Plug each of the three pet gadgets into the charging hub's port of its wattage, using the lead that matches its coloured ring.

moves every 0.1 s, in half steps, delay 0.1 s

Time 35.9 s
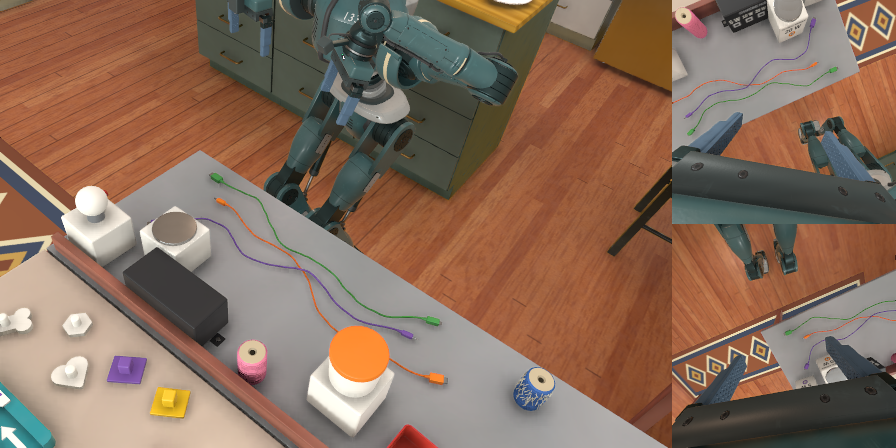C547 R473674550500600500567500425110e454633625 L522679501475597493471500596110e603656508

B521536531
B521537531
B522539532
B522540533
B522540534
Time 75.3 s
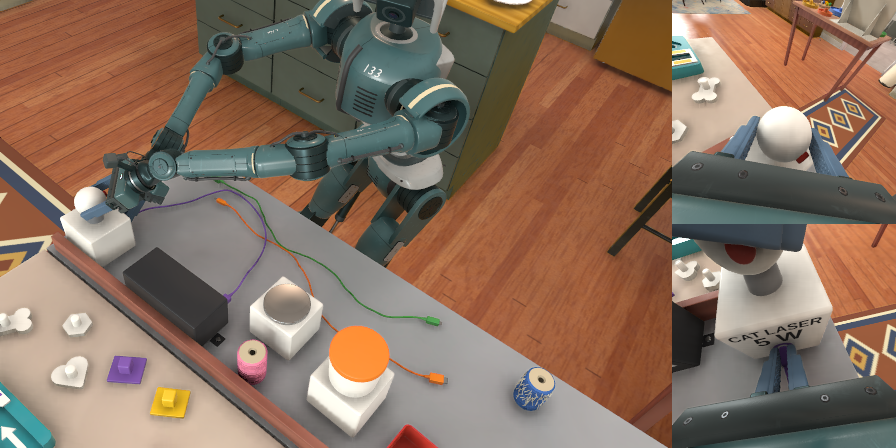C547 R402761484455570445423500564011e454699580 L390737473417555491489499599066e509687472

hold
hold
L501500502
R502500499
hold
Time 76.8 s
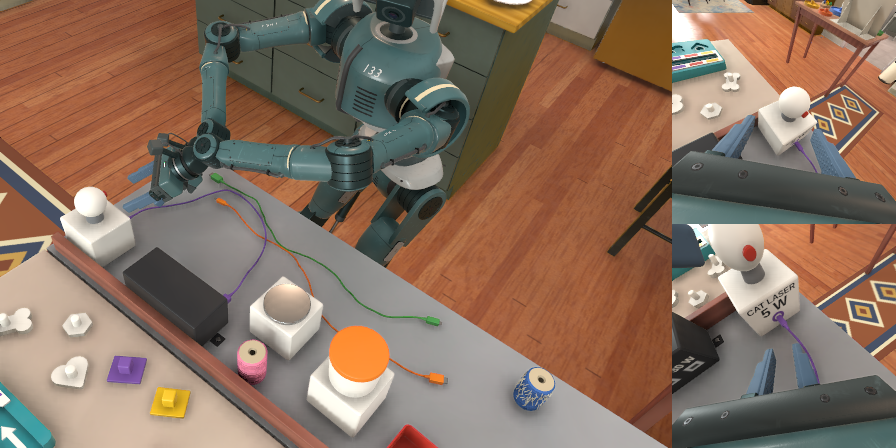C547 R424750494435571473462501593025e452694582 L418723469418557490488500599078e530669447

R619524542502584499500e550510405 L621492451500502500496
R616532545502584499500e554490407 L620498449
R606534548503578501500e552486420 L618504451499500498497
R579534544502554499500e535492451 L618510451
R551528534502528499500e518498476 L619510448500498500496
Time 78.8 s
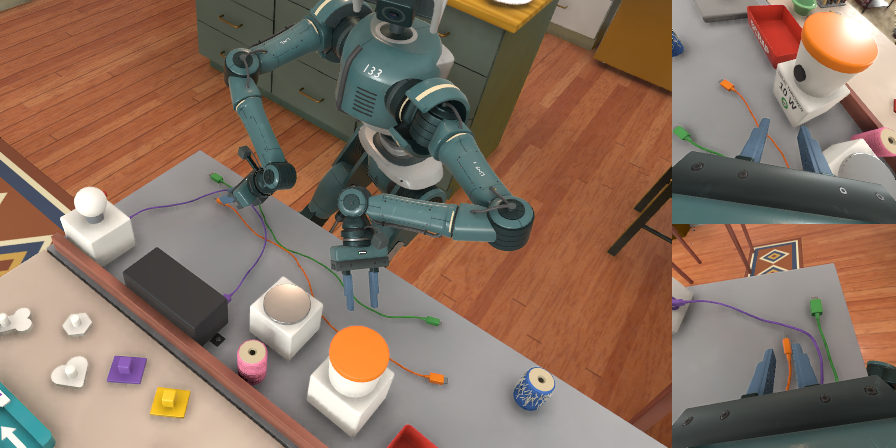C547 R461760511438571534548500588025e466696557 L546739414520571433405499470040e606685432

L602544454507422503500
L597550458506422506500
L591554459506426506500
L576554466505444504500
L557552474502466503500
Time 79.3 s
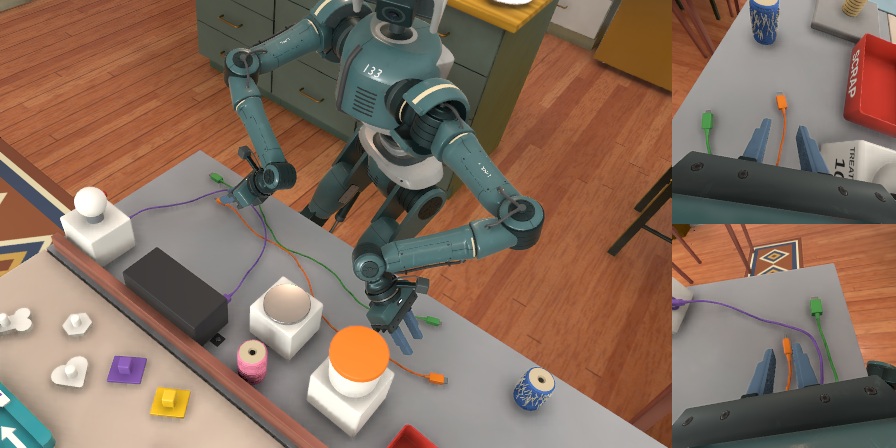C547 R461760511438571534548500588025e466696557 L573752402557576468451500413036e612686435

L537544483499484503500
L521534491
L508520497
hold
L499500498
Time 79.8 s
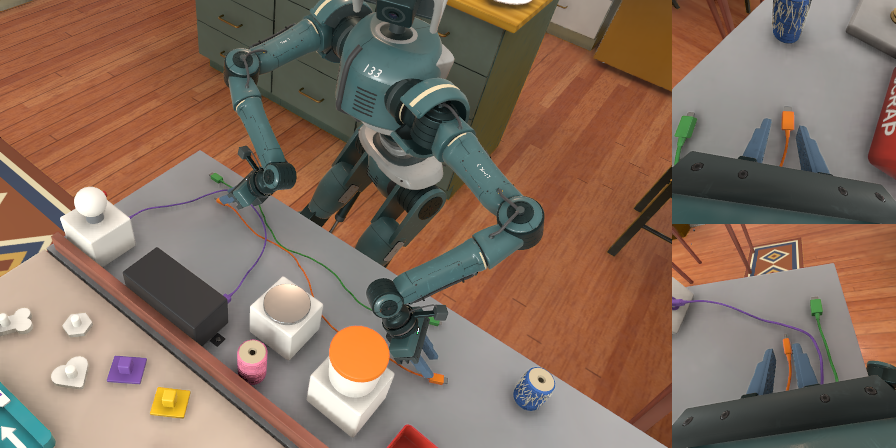C547 R461760511438571534548500588025e466696557 L583762398560577478466500406036e613687435

hold
L500500500
hold
R503500501
R503498501
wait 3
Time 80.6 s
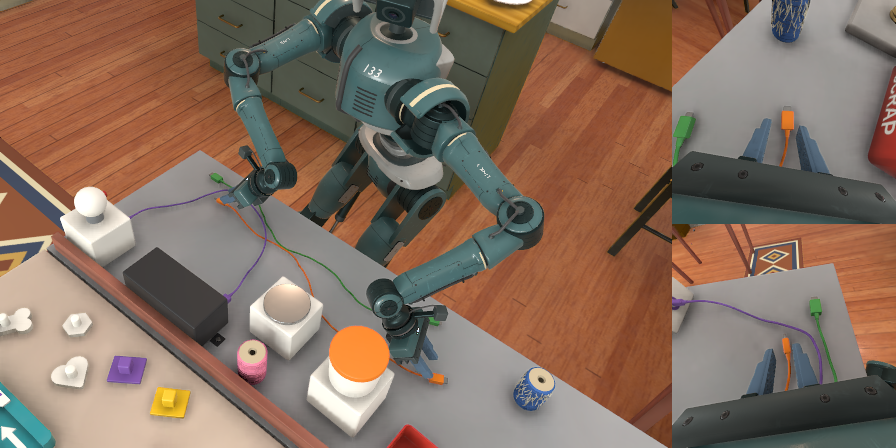C547 R461760511438571534548500588025e466696557 L583763397560577478465500406036e613687435

R492512506500502500500 L507510493499500498500
R483524511 L517520486
R478532514500502500500 L522528483
R478532514500502500500 L523530485
R485528510 L517526489
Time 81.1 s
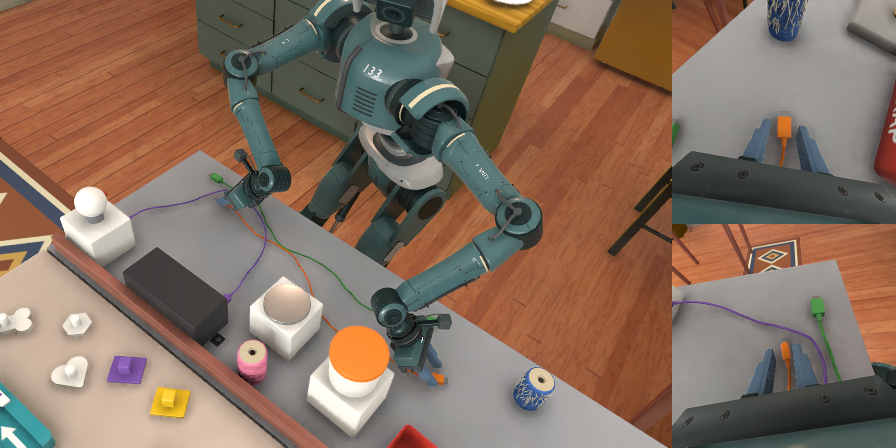C547 R458765513439571535549500587025e466698559 L586767395560577478465500406036e612687435

R492520506 L508518494
R497510502 L503512498500500500500
hold
hold
L503508498
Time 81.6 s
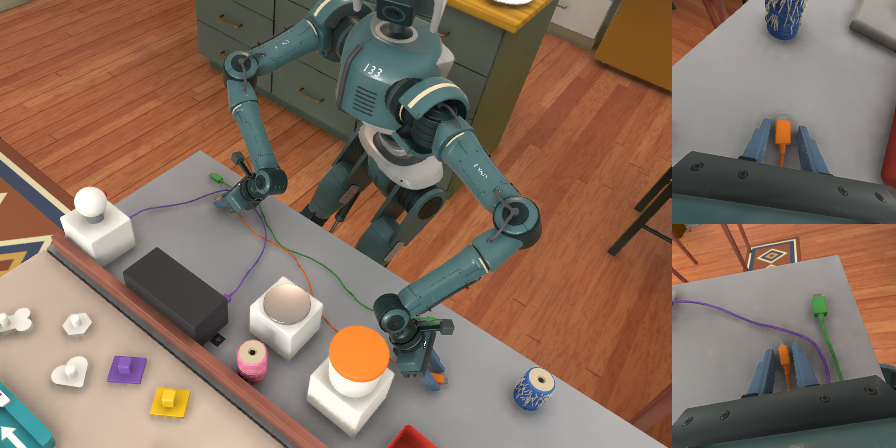C547 R456768514439571535550500587024e465699559 L588769394561576478465500406036e611687435

R498504501500500500476 L503504498500500500471
hold
hold
hold
hold
hold
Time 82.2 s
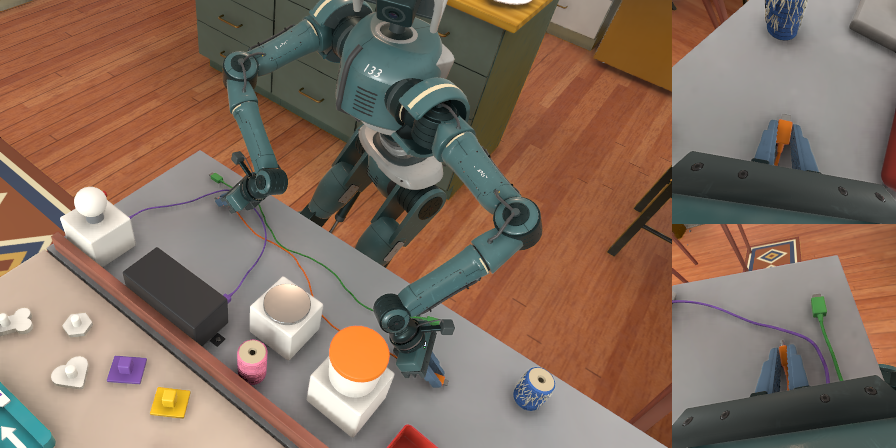C547 R456768515438571535550500587011e465700560 L588769394561576478465501406019e612687435

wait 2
R497498499500498500500 L502486499
R497492499500496500500 L502464499
R497486499500484500500 L497432499498508501500
R500484500500472500500 L489410505500520500500
R503486501500462500500 L459406518500540500500
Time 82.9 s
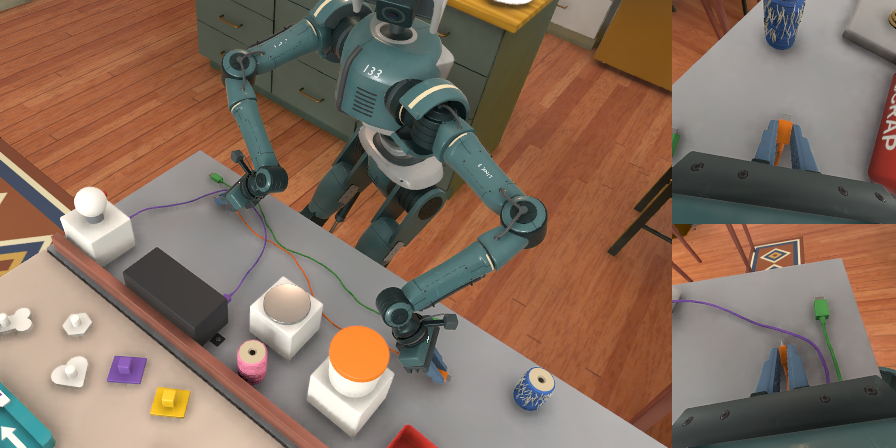C547 R456767514437571531545500589011e464698561 L588761393560576476463500407019e616687437

R500486500500456500500 L423416529499560498500
R500484500500452500500 L398436538499570498500
R500484500500450500500 L387458546499572498500
R500484500500450500500 L381472552500572500500
R500484500502452499500 L379478556500572500500
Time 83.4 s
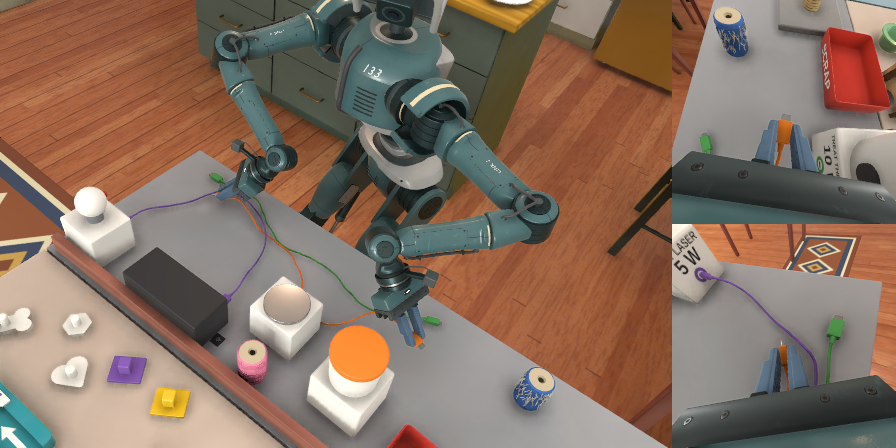C547 R456762514429570503504500600011e458690568 L567742402540576449421500439019e619686439

R500486500502458499500 L381482559500572500500
R500488500499466498500 L383486563500572500500
R500492500499476498500 L386488563500572500500
R497496499500484500500e497482514 L388492567500570500500e451492480
Re501488504 L388496567500570500500e447488482
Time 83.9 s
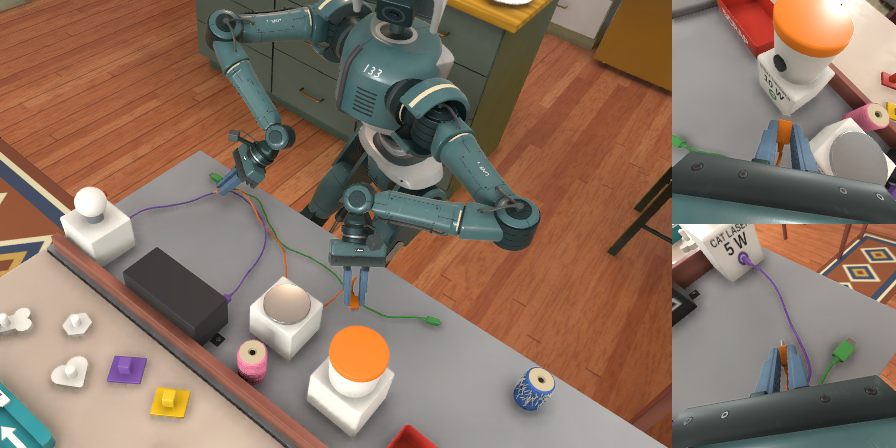C547 R456759514433571478469500595011e453682578 L535737418499576435400501502018e607685433

R500500500500498500500 L393500566500566500500e447488485
L393506563501558502500
L395512562503548501500
L395520559502528499500
L397528558
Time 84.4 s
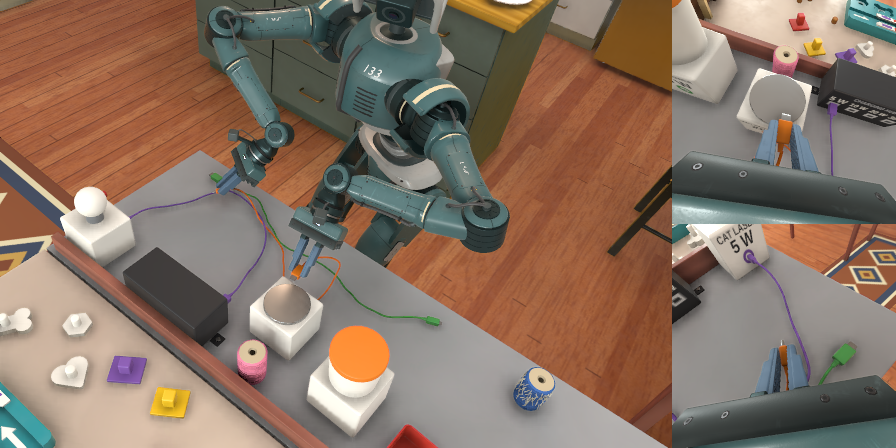C547 R456759514434571476465500594011e453681579 L505738436465577447417501556018e589683428

L396538557e354500510
L393544556
L392550550
L389556542
L388558523
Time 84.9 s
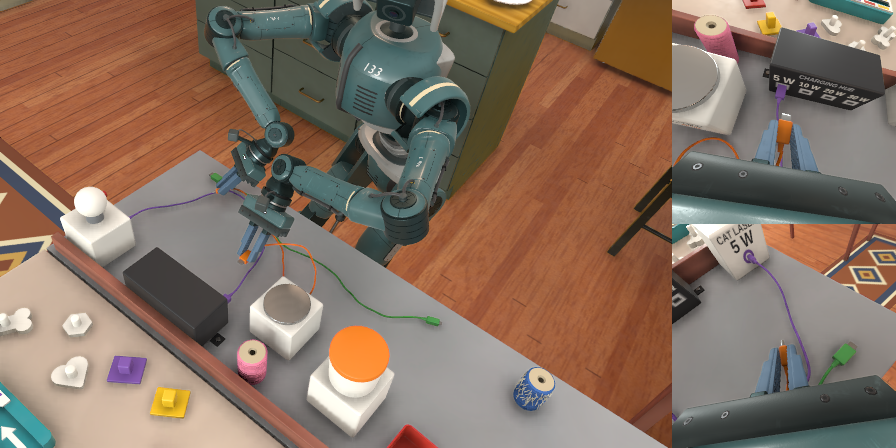C547 R456759514434571476466500594011e453681578 L477749452463577448419501559018e552685432

L393556506
L418542485e448520534
L448526472
L475510476
L493502490
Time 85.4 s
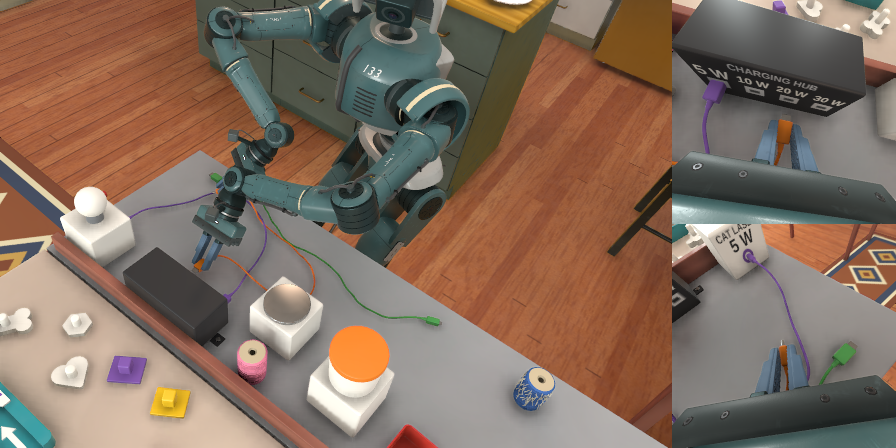C547 R456759514434571476466500594011e453681579 L452761452463577448420501559018e533693443

hold
hold
L499498491498502501500
L495498484499502503500
L495498484
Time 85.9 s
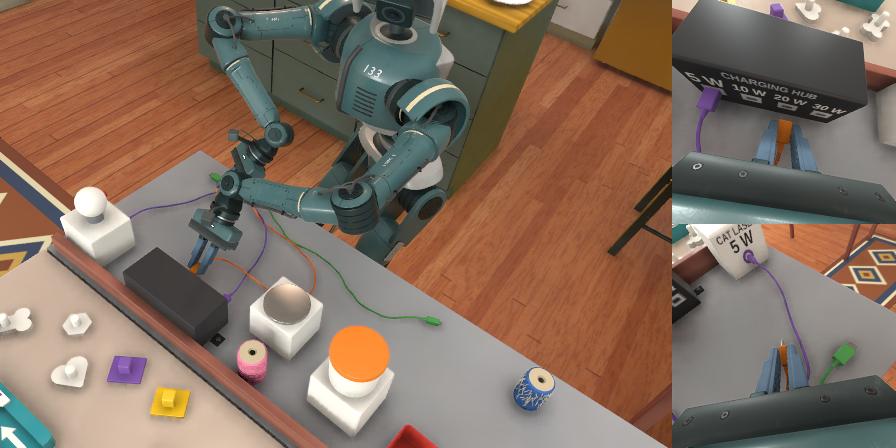C547 R456759514434571476466500594011e453681579 L451762450462576448420501560018e533693443

L494498487
L494500492
L496502493
L497504495
L496502493
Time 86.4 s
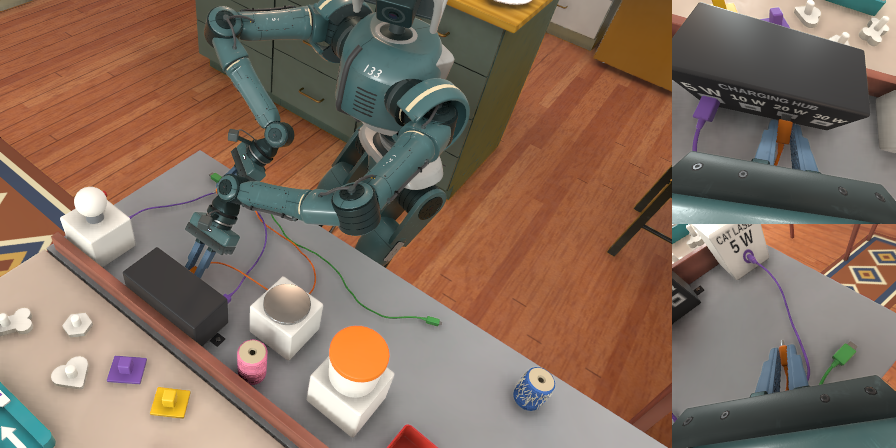C547 R456759514434571476466500594011e453681579 L450762448461577449420500560018e534693442

L493500490
L492496488
L491496487498500501500
L490496485
L489496483
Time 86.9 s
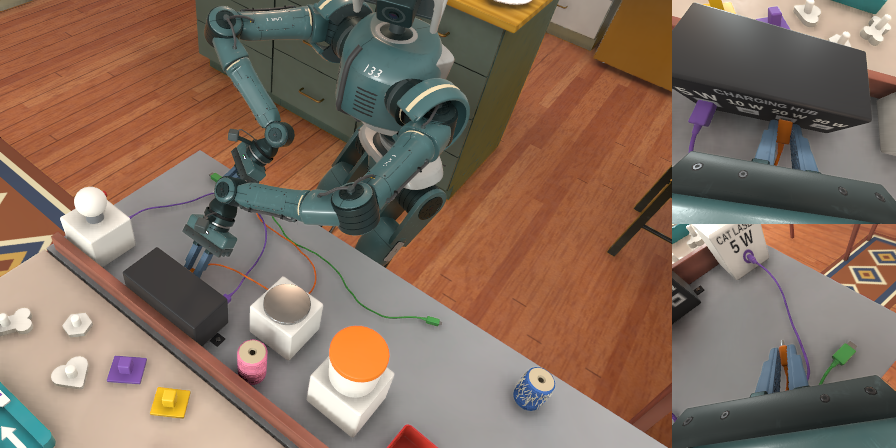C547 R456759515434571476466500594011e453681579 L449762446461577449420500561018e533693443

L489496483
hold
hold
L493498490
L497498492
L501498497
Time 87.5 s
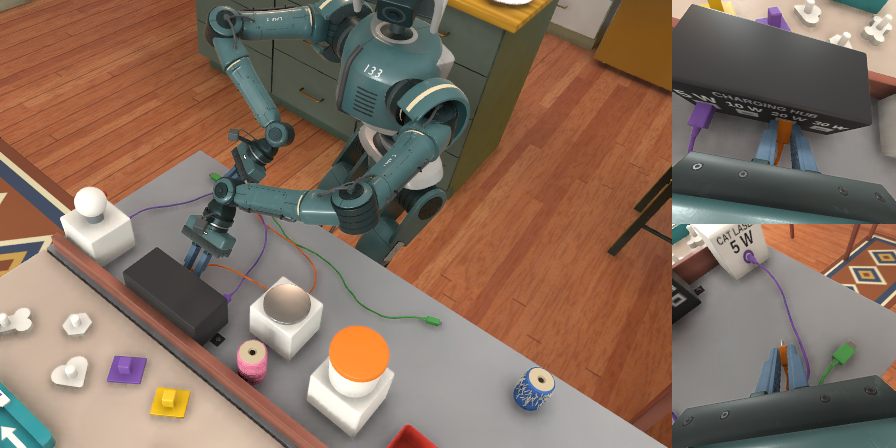C547 R456759515434571476466500594011e453681579 L448762446462577450420500560018e533693443

L503500501
L504500502
hold
hold
L500500500
hold
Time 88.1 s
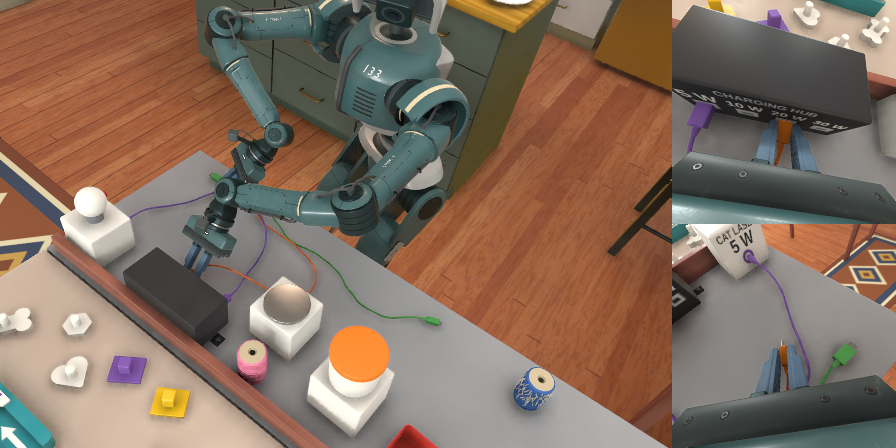C547 R456759514434571476466500594011e453681579 L448762446461576449420500561018e533693443

hold
hold
R500492500 L501500502500500500513
R500484500
R500474500
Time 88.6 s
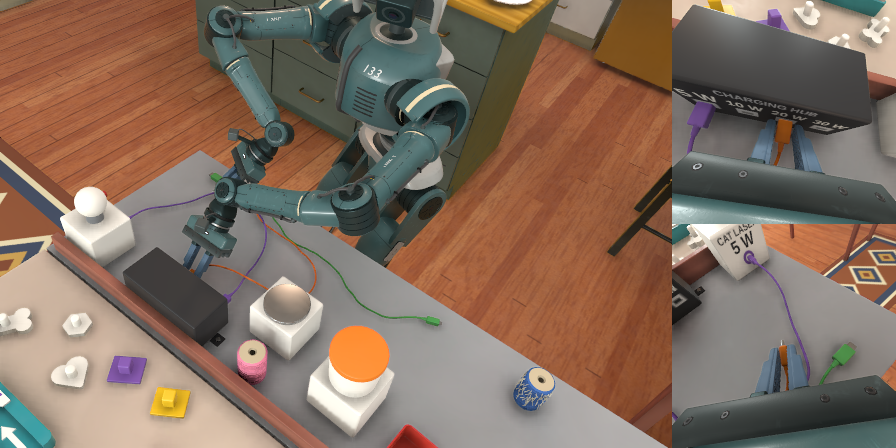C547 R456758514434571476466500594011e453681579 L448762446461576449420500561029e533694443

R500468500 L500498500
R500462500 L506486506
R500460500 L512470514
R500468500 L518444524
R500478500 L522420529
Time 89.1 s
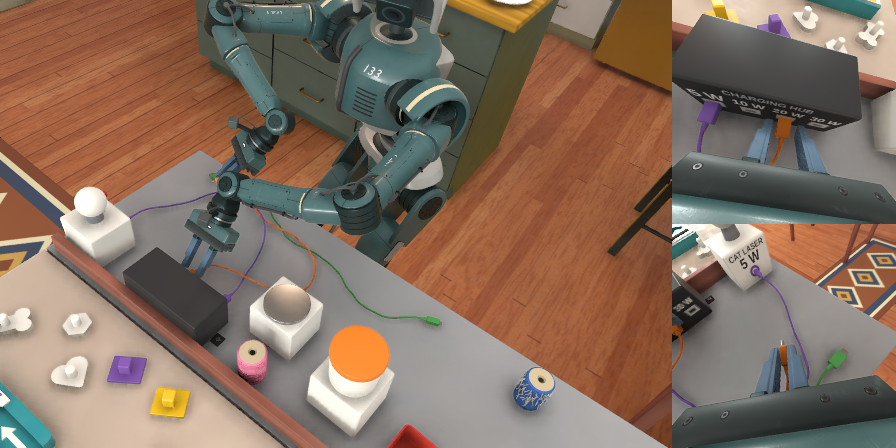C547 R456748514434571476465500594011e452675581 L450758448461576449420500560031e534692442

R500488500 L520400527
L519398521e512448492
L513414516e508450497
Re502496496 L506438508e506466501
L502468503
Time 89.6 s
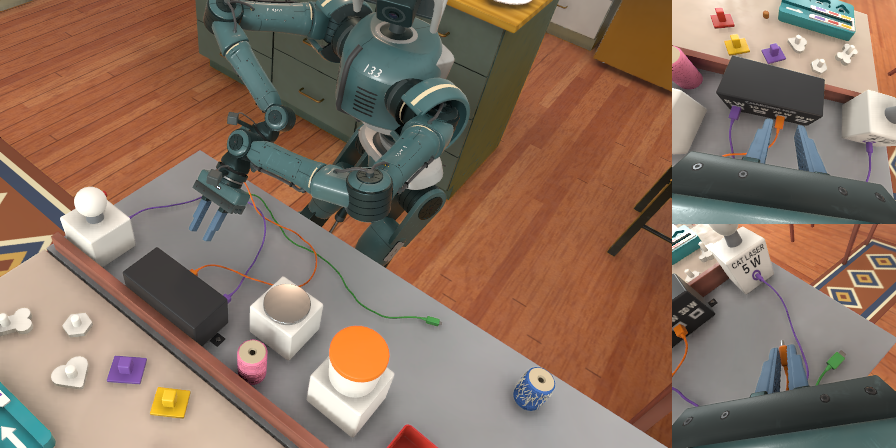C547 R456746515434571476466500594011e452674582 L455733454461576449420500561031e537680440

hold
hold
hold
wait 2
B499501503
B497503512
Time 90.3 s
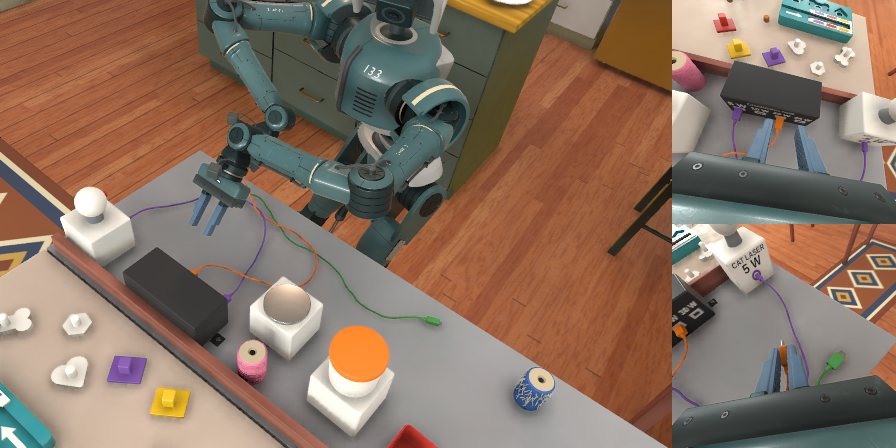C547 R456746514434571476465500594011e453673582 L455731454461576448420500560031e538678440

B493507524
B489511537
B485514548
B483515558
B480517566
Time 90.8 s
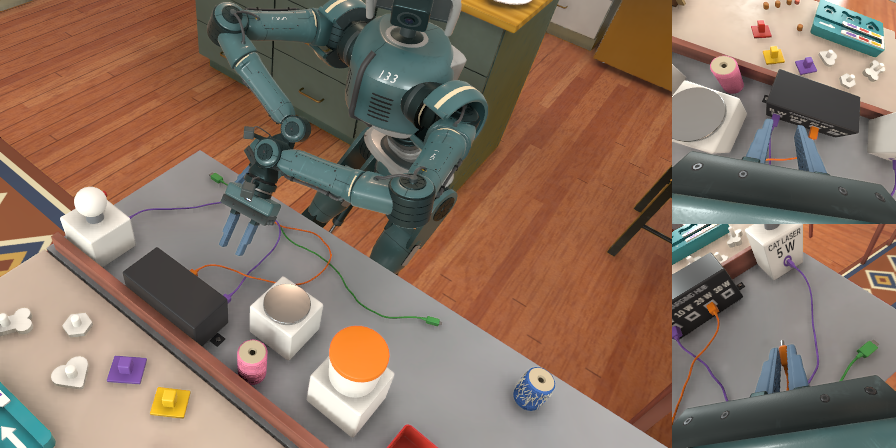C547 R470746499438571467454500589011e457673568 L477731439468576444413500550031e557678436

B478519571
B477520574
B477520576
B477520575
B479519571
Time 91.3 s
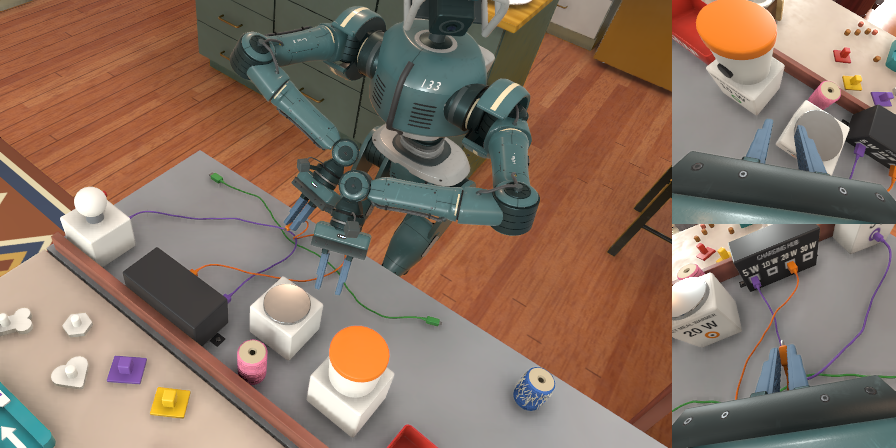C547 R507746474449571452431500573011e475673537 L529731418484576437403500524031e606678436

B480517565
B483515557
B486513548
R500500500 B489510537
B493507525
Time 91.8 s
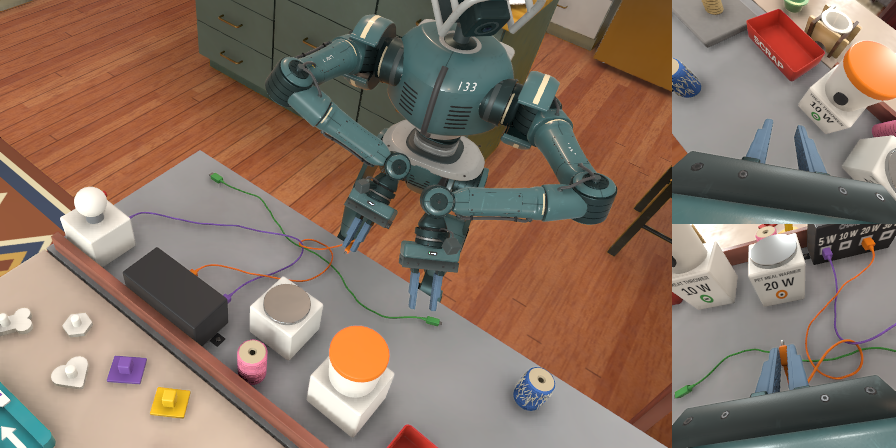C547 R540746461460571442417500556011e496673515 L574731411498576435400500502031e647678447

B497503512
hold
hold
hold
hold
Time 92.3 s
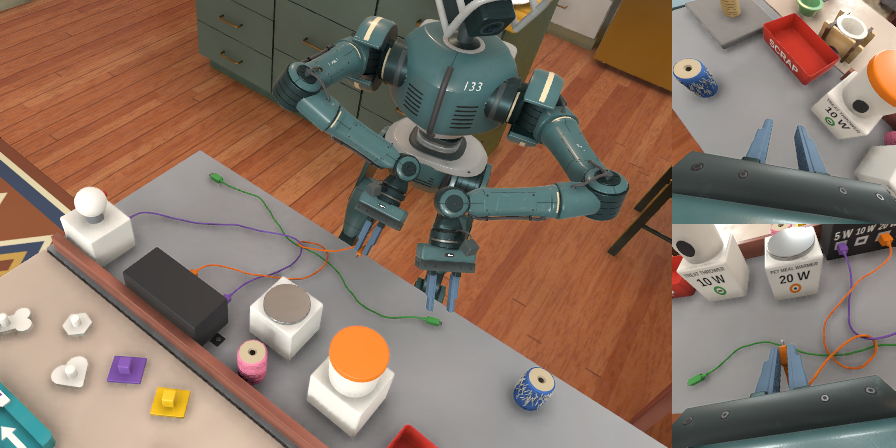C547 R545746460463571440415500553011e501673511 L580731411500576435400500499031e655678451

hold
R492504496 L479500502498508501500
R485508491 L455500501494520502504
R476512485500502500500 L423502500487540506500
R467516479 L398504502483560511506
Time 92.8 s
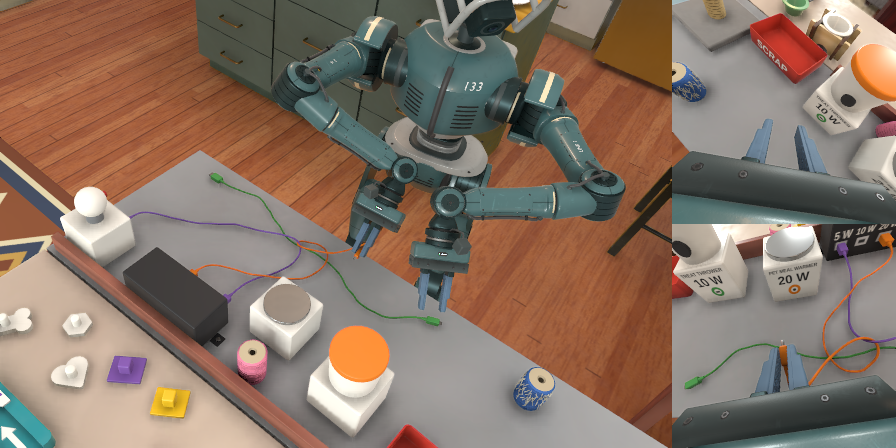C547 R543747459463571440415500553011e500673511 L574731411493574433400499510035e653678450

R458522473500504500500 L385506504483570514500e492518498
R452526467500504500500 L380504503483572518500e487516499
R449528462500504500500 L378504504484572520500
R449528462500504500500e490510507 L385504504487570520505
R457520468500504500500e495504503 L407504504493558519500
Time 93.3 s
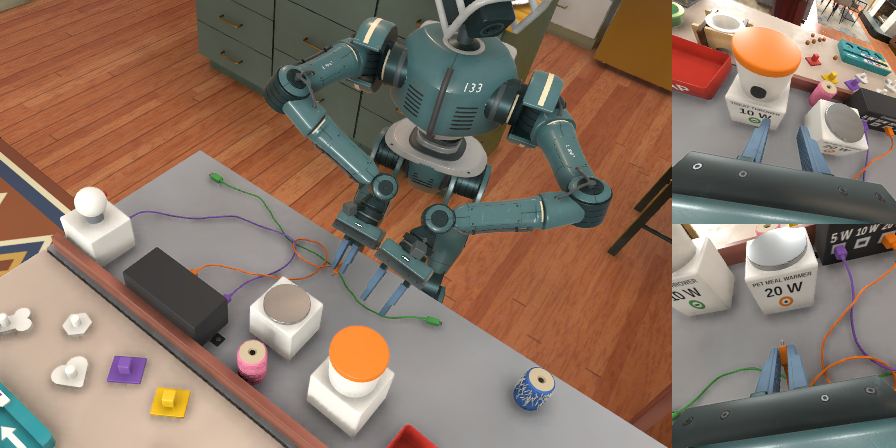C547 R530754450460571442417500556011e496677514 L542732412442560445427491568042e649683450

R472512475 L430504503497542514500
R477512479500502500500 L440504504499536513500e459484503
R475512480498504501500 L441504505499534513500e441450508
R482510483 L448504501499526513500e417424519
R489506491 L462498497497520509500e406414531
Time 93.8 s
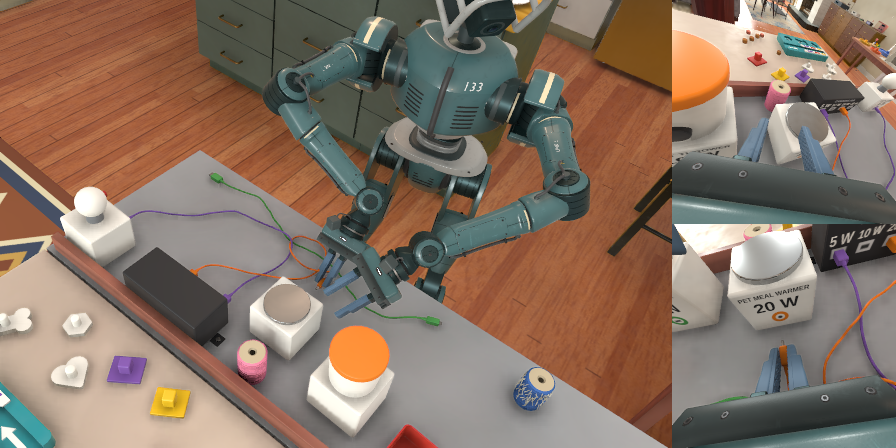C547 R522758443458571443419500559011e495679514 L524734414418550471459485590043e638680451

R492504491 L473494492497518507500e420444531
R493504493 L474500498501518504500
R493504490 L471506500503518505500
R492504491 L469504501502518506500e462526511
R493504493500502500500 L471504503502518506500e472540504
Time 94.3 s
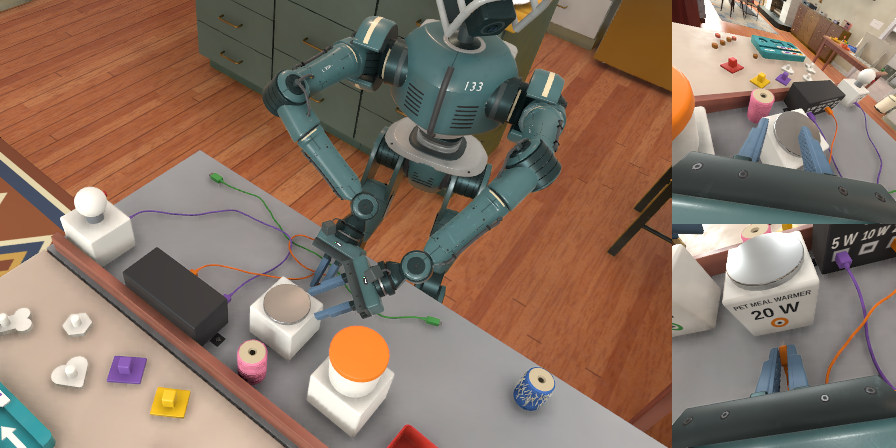C547 R520759441458570443419500559011e495680514 L515734413411544486477484596043e618669458

R492504491 L468506502501514504500e473544506
R490506488 L461510499499508503500e467548512
R491506489 L467508500e470534513
L486504500500500500500e486516504
hold
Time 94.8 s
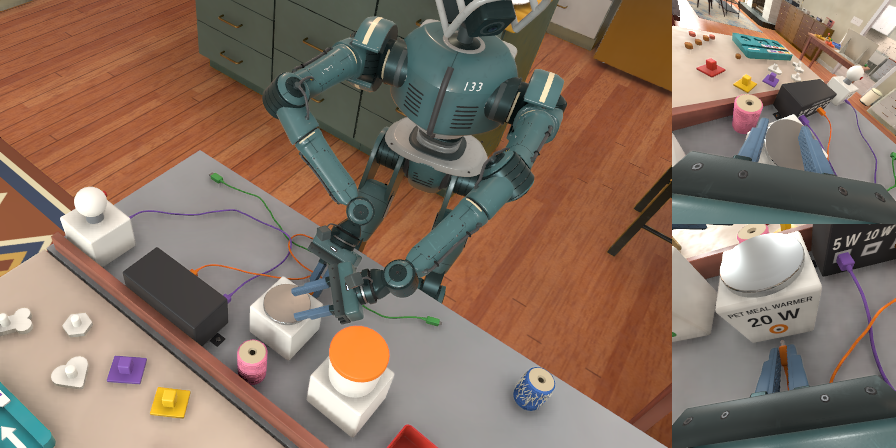C547 R518760438458571443420500560011e495681514 L506736413409542494486483597043e609680460

hold
hold
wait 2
R499498498
hold
hold
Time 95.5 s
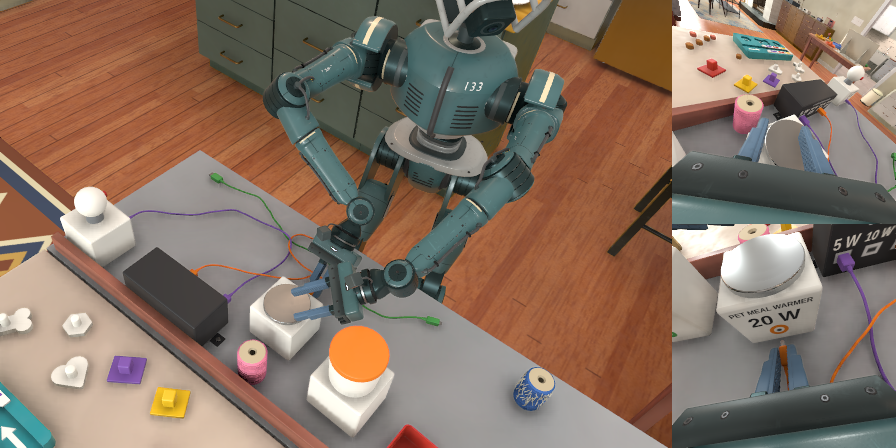C547 R518760438458570443420500560011e495681514 L507736413409542494485483597043e609680460

hold
R499500498 L496510501
R498502497 L493520500
R496504493501502497500 L493526500
R496502491e500504500 L496526501e497530502
R496502491500502500500 L498524501e500526500
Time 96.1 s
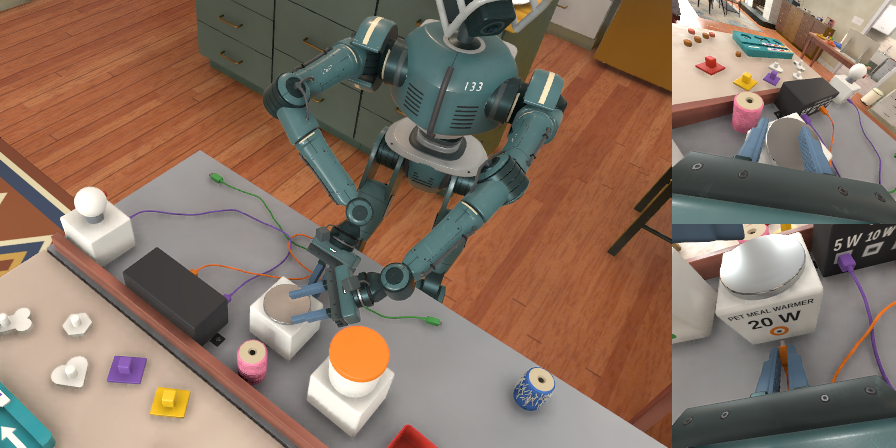C547 R517760437458571444420500560011e495682514 L506739413409542494485483597043e607684461

R498502494 L500520500e502522499
R498500497 L500518500e503520501
L500514500e500516500
Le497508499
L499508503
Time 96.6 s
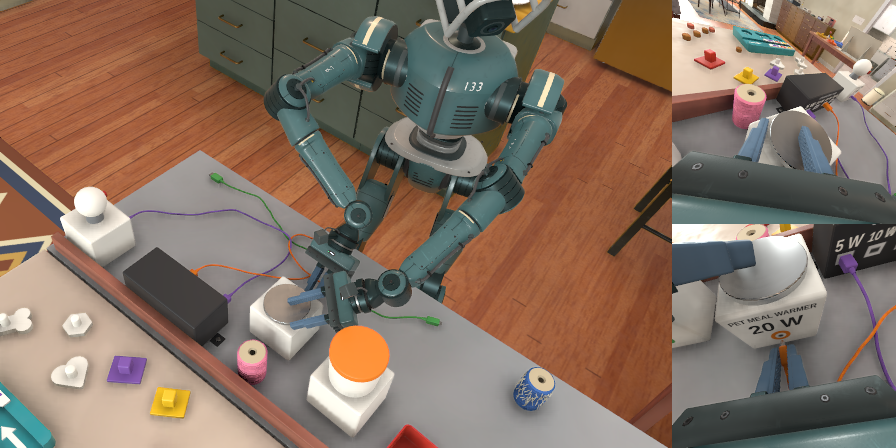C547 R516761436457571444421500561011e496682513 L505744413409541494485483597043e608690461

hold
hold
hold
R498500497 L499510503
R496500493 L499514503
R494500492 L499518503
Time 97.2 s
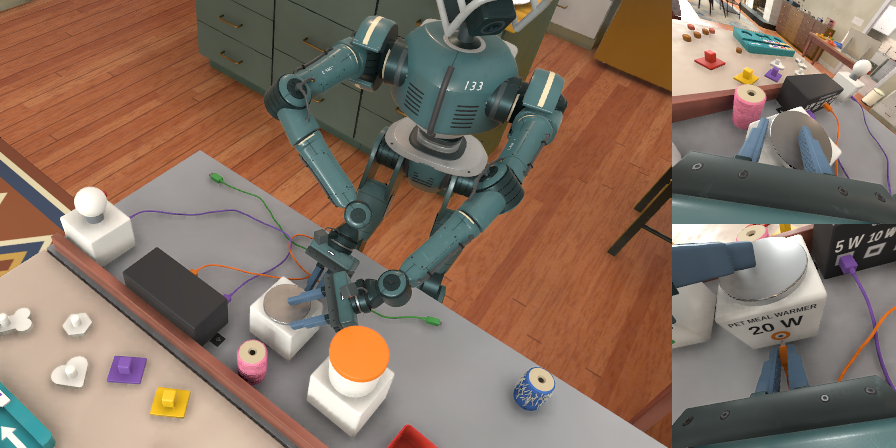C547 R516760436457571444421500561011e496682513 L505744413409541493485483597043e608690461

R494502492 L499520503
R494502492
R494504492
R496506493
R494506492
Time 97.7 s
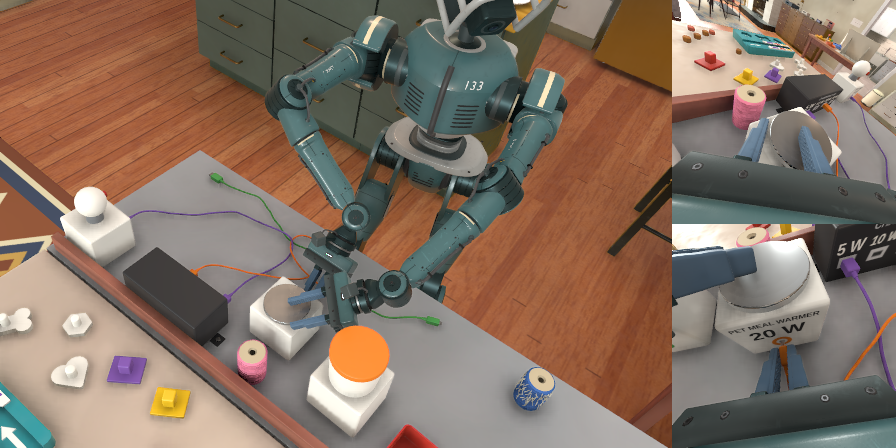C547 R515761434457571444421500561011e496683513 L505744413409540493485483597043e608691461

R491502489
R488500486
R487502484
R486502483
R486502483
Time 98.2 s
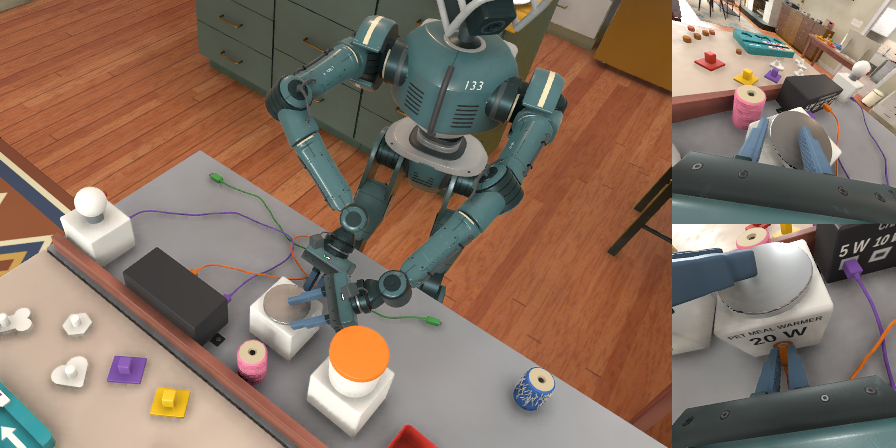C547 R514761432457571444421500561011e497683513 L505744413409540493485483597043e608691461

R485502481
hold
hold
R490502488
R494502494 L498520501
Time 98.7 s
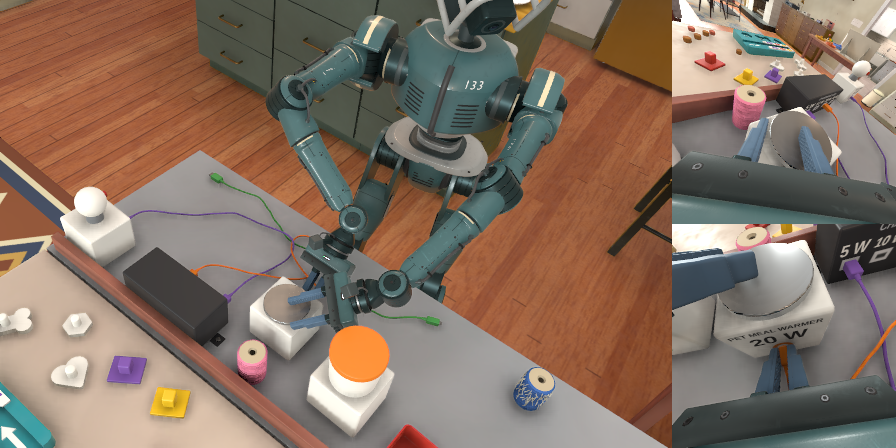C547 R514761432458572445420500561011e497683513 L505744413409540493485483597043e608691461

R499500498
R502500503
L500520500501500494503
L500520500502500496503
L499520498501500497500
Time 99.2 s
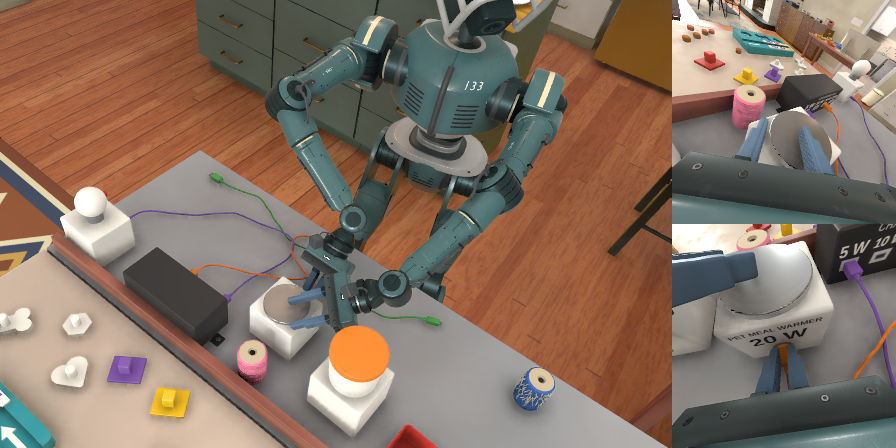C547 R514761432457571444420500561011e496683513 L505744413409540494486483598044e608690461

hold
L500520500502500496500
hold
hold
R499502498500500500500
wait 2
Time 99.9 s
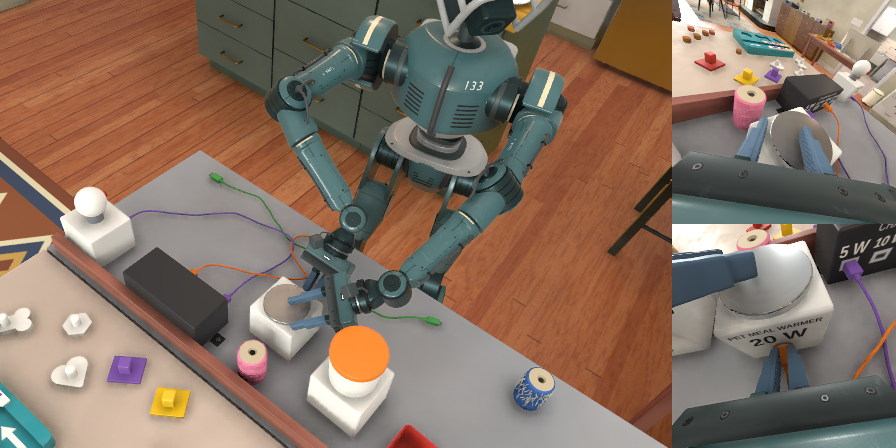C547 R514761432457570443420501561011e496684513 L505744413409540493486483598044e608691461

hold
R499502498500500500513
hold
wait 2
L498516501
L498506501
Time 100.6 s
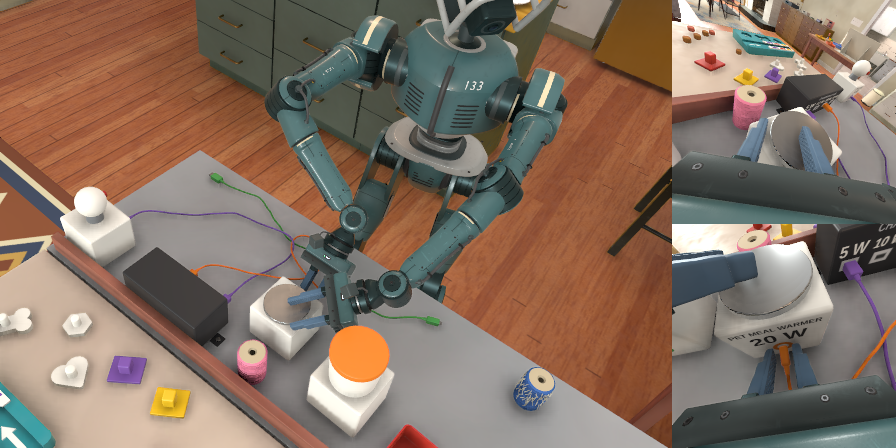C547 R514761432457570443420501561024e496684513 L505744413409540493486483598044e608691461

R501498502 L499490498
R508484512 L501460494
R509468525502504499500 L514444496502500499497
R502462539502510499500 L545466506501496497500
R493462548500516500500 L566490516501494497500
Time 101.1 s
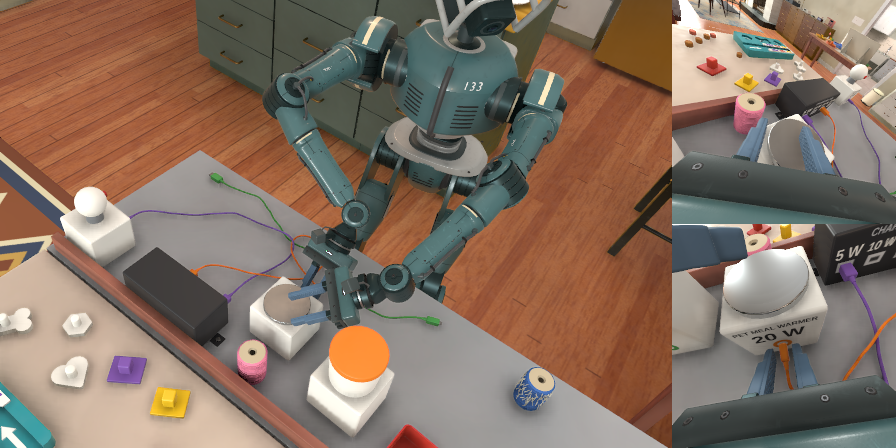C547 R515757435457571444421500561024e495681514 L506737412409542494485483597044e609684460

R486466555502520499503 L568498520499486496500
R476476561502526499500e482478519 L557506517502470492500
R466488565502530499500e482484519 L548514521505458485500
R460494567502532499500e480494520 L548518521504452481496
R453496577502538499500e473496528 L558520519506440480500e548544492
